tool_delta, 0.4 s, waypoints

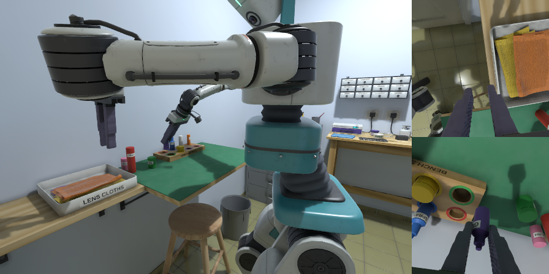R -203 222 957, -52 82 24, -43 0 -91, 27. L -286 134 551, -6 100 4, -80 -7 60, 25. Base. Camera 336, 0 21 98, 100 1 0

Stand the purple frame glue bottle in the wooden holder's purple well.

R510349482509500514497 L500500500
